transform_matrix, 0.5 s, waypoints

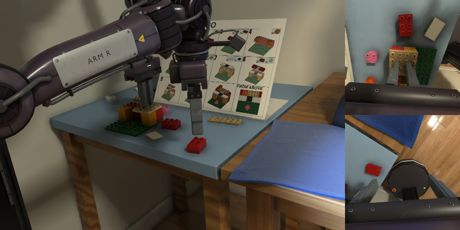R 373 45 886, 0 0 -100, 0 -100 0, 110. L 234 345 833, 0 0 -100, -57 -82 0, 14. Base. Camera 365 -581 1129, -6 93 -35, 100 3 -9
right matrix: 1.000 0.000 -0.002 0.373 0.000 -1.000 -0.002 0.045 -0.002 0.002 -1.000 0.886; gripper: 0.110
left matrix: 0.823 -0.567 -0.003 0.234 -0.567 -0.823 0.001 0.345 -0.003 0.001 -1.000 0.833; gripper: 0.014
base: 0.000 0.000 0.000

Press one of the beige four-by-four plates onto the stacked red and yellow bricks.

right matrix: 1.000 0.000 -0.002 0.373 0.000 -1.000 -0.003 0.045 -0.002 0.003 -1.000 0.886
left matrix: 0.824 -0.567 -0.002 0.238 -0.567 -0.824 0.002 0.347 -0.003 -0.001 -1.000 0.813
